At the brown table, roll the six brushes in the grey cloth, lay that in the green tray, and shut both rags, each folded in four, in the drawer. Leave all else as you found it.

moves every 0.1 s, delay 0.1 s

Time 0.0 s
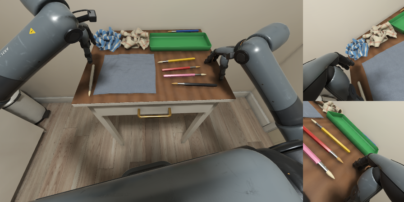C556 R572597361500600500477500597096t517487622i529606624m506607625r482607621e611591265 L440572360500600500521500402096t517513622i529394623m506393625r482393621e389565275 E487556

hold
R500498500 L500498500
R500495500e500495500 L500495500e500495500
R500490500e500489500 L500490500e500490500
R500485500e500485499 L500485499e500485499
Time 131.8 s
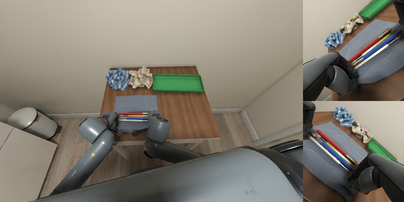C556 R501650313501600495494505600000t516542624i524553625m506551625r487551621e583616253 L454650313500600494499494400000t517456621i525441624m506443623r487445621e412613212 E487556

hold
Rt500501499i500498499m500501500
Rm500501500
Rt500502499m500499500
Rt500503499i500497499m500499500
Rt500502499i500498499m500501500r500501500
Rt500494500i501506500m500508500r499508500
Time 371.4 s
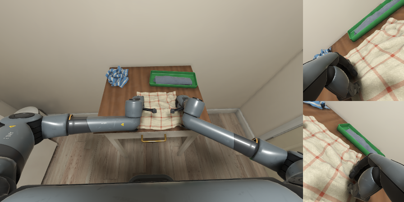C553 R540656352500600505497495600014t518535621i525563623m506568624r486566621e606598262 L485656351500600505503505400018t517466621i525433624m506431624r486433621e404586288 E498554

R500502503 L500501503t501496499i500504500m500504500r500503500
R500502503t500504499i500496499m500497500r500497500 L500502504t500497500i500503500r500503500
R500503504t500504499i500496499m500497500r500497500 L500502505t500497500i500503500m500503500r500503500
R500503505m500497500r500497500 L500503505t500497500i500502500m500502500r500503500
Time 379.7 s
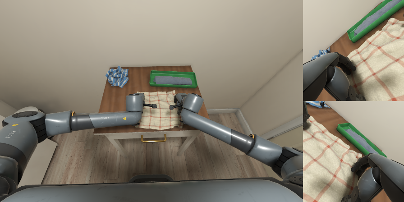C553 R539656355500600502497498600067t517503624i527587624m506588624r484588621e604598265 L485655355500600502503502400066t517496623i527413625m506414625r484413621e406587290 E498554

Ri500499500r500499500
Rt500505500i500496500m500498500r501493500 L500503500m500498500
Rt500511500i499493500m500496500 Lt500501501
Rt500517500i499491500m500495500 Lm500498500
Ri499492500m500495500r500496500 Lt500500501m500498500
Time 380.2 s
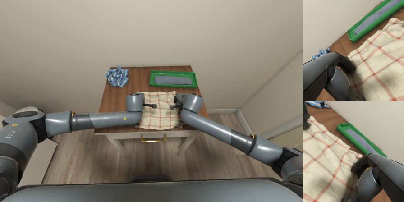C553 R539656355499600502497498600064t517504624i527583624m506586624r484583621e604598265 L485655356500600502503502400067t517497623i527413625m506413624r484412621e406587290 E498554

Rt500510500m500495500r500495500 Lm500499500
Rt500505499i500496500m500495500r501493500 Lt500497500i500502500m500501500r500504500
Rm500495500r501493500 Lt500492500i500504500m500503500r500505500
Ri500498500r500494500 Lt501486500i499507500m500505500
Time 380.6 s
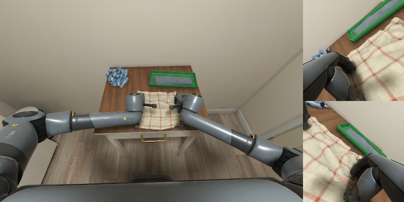C553 R539655355499600502497498600045t517516624i526575624m506580624r485577621e604598266 L485655356500600502503502400067t517496624i527413625m506411624r484413621e406587290 E498554

Rt500499500i500501500m500499500r500499500 Lt501477498i499512499m500507499r500503500
Rt500495500i501507500m500505500r499508500 Lm500507499r500504500
Rt500491500i501511500m500509500r499513500 Lt501489499i499507500m500507500r501508500
Ri501510500r499512500 L499503500t500513501i501492501m500498501r500498500
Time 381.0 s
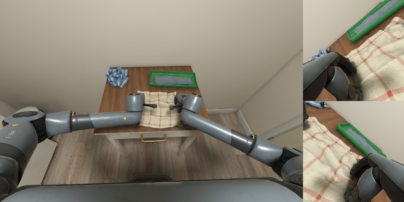C553 R539656355500600502497498600045t517516623i526576624m506578624r485575621e604598265 L485655355500600502503502400039t517478623i526425624m506419624r484419621e406587290 E498554

Rt500491500 Lt500522501i501487501m500493501r499492500
R500500500 L500501500t500523500i501486500r499492500
Rt500494501 Lt500518499i501494499
L501501500500500500500t500511499i500499500
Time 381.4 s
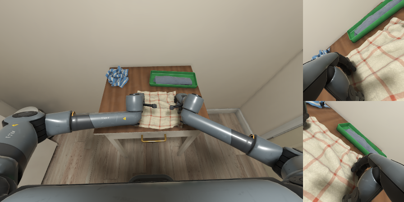C553 R539656355500600502497498600061t517508623i527586625m506586624r484586621e604598265 L485655355500600502503502400056t517489624i527416625m506416625r484416621e406587290 E498554

Rt500501500 Lt500505500i500502500
Lt500499500
Rt500504500i500497500m500499500r500496500 Lt500492501m500499500
Rt501509500i499493500m500496500r501492500 Lt500491501
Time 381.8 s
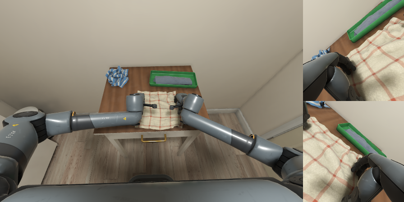C553 R539655355500600502497498600064t517505624i527586624m506586624r484586621e604598265 L485655355500600502503502400072t517503623i527413625m506414625r484414621e406587289 E498554

Rt501509500i499493500 Lm500499500
Rm500496500r501494500 Lt500494500
Rt500504500i500496500m500496500r500495500 Lt500495500
Rm500496500r500495500 Lt500495500
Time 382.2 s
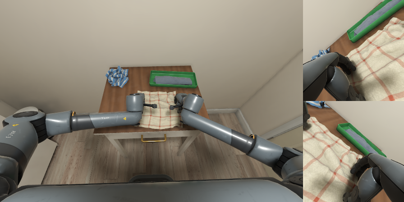C553 R539655355500600502497498600051t517513623i526579625m506582624r485578621e604598265 L485655355500600502503502400064t517495624i527414625m506413625r484414621e406587290 E498554

Rr500496500
Ri500498500m500497500r500496500
Lt500499500i500498500m500499500r500498500
Rt500499500i500502500m500501500r500502500 L499502501t501500500
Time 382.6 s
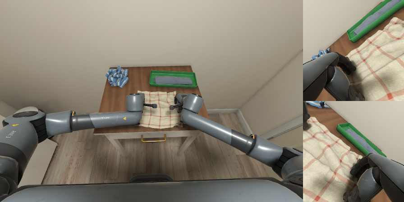C553 R539655355500600502497498600046t517514623i526576625m506578624r485573621e604598265 L485655355500600501503501400061t517492624i527414625m506413625r484414621e406587290 E498554

Rt500495500i501508500m500507500r499510500 Li500499500
Rt500492500i501511500m500510500r499513500 L500503500t500501500
Rt499492500i501509500m500508500r499512500 L500503500
Rt499493500m500505500
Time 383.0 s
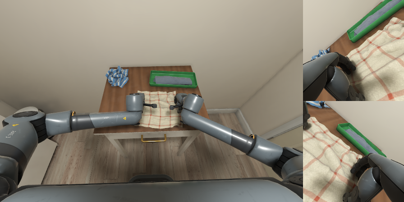C553 R539655355500600502497498600056t517511624i527583625m506583624r484581622e604598265 L485655356500600501503501400064t517493623i527412625m506413624r484412621e406587290 E498554

hold
Rt500497500
Lt501501500
R500502501 Lm500499500
R500503501t500501500i500498500m500498500r500499500 L500504500t500499500i500502500m500501500r500502500
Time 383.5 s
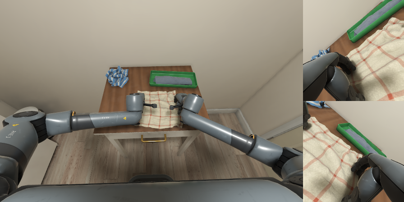C553 R539656355500600502497498600067t516504624i527587625m506588624r484587621e604598265 L485655356500600501503501400064t517493623i527412625m506413624r484412621e406587290 E498554

R500504500t501505500i500497500m500499500r500495500
Rt501515500i499492500m500496500r500494500 Lm500502500
Rt502525499i499488500m500493500
Rt502525498i499488499m500492499r500496499 L499503500t501497500i500502500m500502500r500502500
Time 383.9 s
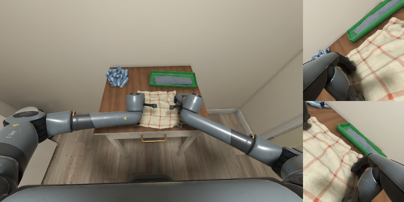C553 R539656355499600502497498600062t516506623i527583625m506586624r484583621e604599266 L485655356500600501503501400063t516493623i527414625m506413624r484414621e407587290 E498554

R501505501t501517498i499491499m500492499r501493499 L499504500t501493500i500503500r501506500
Rt500506499i500494499m500492500r501490500 Lt501486500i499507500m500504500
Rt500500501r501490500 Lt501482499i499509500m500505500r500504500
Rt500498500i500498500m500496500r501493500 Lt501484499m500505500r500504500
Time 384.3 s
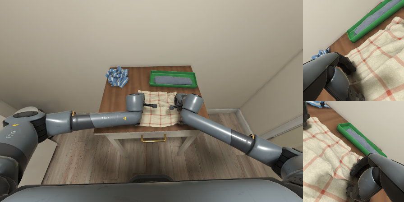C553 R539656355499600502497498600029t517528622i526571624m506577624r485577621e604599266 L485655356500600501503501400059t517492623i527417625m506415624r484418621e406587290 E498554

Rt500495501i500502501m500500501r500499500 Lt501491499i500505499m500505499r501506500
Rt500489501i501508501m500506500r499508500 L500503501i500504500m500505500r501507500
Rt499485502i501512501m500509501r499513500 L500503500t500500501r501506500
Rt499484501i501510500m500509500 Li500501500r500504500
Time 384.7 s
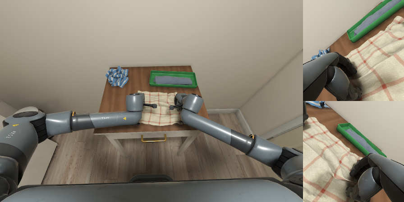C553 R539656355499600502497498600028t517527622i526570624m506573624r485570621e604599265 L485655356500600502503502400037t517477622i526425624m506421624r485424621e406587290 E498554

Rt499485501m500505500 L500504500i500501500m500502500r500503500
Rt500487500i500502500 Lm500502500r500503500
Rt500490500r500501500 Lt500501500m500502500
Rt500495500i500498500m500498500r500499500 L499504500i500501500r500502500
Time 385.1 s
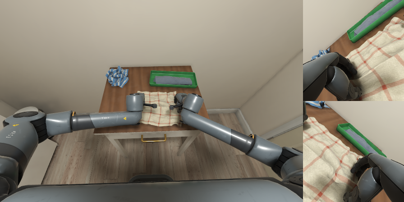C553 R539656355499600502497498600053t516512623i527582624m506583624r484582621e604599266 L486655356500600502503502400034t517476623i526427625m506425624r485430621e407587290 E498554

Rt500504500m500499500r500495500 Lt500503500i500499500m500499500r500498500
Rt501513500i500495500m500498500 Lt500507500i500495500m500496500r499493500
Rt501520498i499492499m500497499 L500503500t500510500i501493500m500494500r499489500
R501504500t502521497i499492499m500496499r500498500 Lt499510501i501494500r499491500
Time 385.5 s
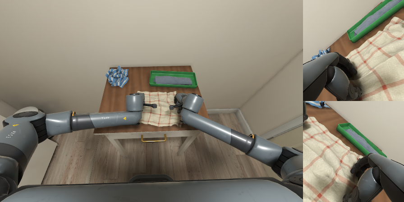C553 R539656355499600502497498600053t516511623i526579625m506581624r485578621e604598266 L485655356500600502503502400035t517477623i526426625m506424624r485429621e406587290 E498554

Rt501512499m500496500r500496500 L500503500t499509501i500496500
Rt500503500i500498500m500496500r500495500 Lt500508501
Rt500498502r500495500
R500504500t500497502m500498501r500496500 Lt500506500
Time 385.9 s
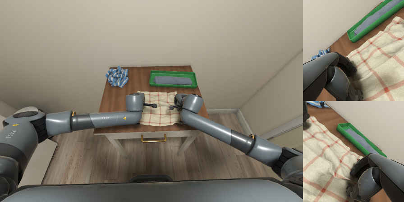C553 R539656355499600502497498600028t518529622i526572624m506577624r485574621e604599265 L485655356500600502503502400049t517485623i527420625m506420624r484420621e406587290 E498554

Ri500500501m500498501r500496500 Lt500505500
Rt500496501 Lt500501500i500502500m500502500r500502500
Rt500494501i500501501m500499500r500501500 L500504500t500492500i500504500r500505500
Rt500490501i500504500m500502500r499506500 Lt501483498i499508499m500504499
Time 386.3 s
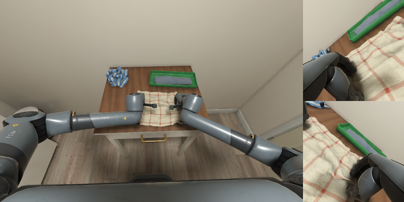C553 R539656355499600502497498600027t517529623i526572625m506574624r485569621e604599266 L485655356500600502503502400051t517488623i527420625m506420624r484420621e406587290 E498554

Rt499487501i501506500m500504500r499509500 Lt502475496i499511498m500505499r500504500
Rt499487501m500504500r499507500 Lt502482497i499508499m500505499r500504500
R501505499t500487501 Lt501494499m500505500r501506500
Rt500488501 L500503500t500502502r501507500
